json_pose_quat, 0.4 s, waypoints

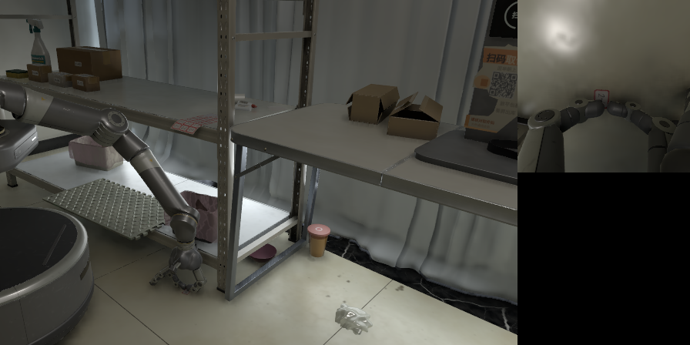R 604 79 3, 0 0 -100, -85 52 0, 3, tips 0 -11 158, 30 124 157, 0 15 160, -30 122 159. Camera 614 -1237 957, 17 92 -36, 99 -16 3
{"arm": {"position": [0.604, 0.079, 0.003], "rotation": [0.002, 0.490, -0.872, 0.001], "gripper": 0.003, "thumb": [0.000, -0.011, 0.158], "index": [0.030, 0.124, 0.157], "middle": [0.000, 0.015, 0.160], "ring": [-0.030, 0.122, 0.159]}}

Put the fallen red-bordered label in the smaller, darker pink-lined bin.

{"arm": {"position": [0.604, 0.079, 0.001], "gripper": 0.000, "thumb": [0.000, -0.011, 0.157], "index": [0.030, 0.118, 0.162], "middle": [0.000, 0.012, 0.159], "ring": [-0.030, 0.120, 0.161]}}
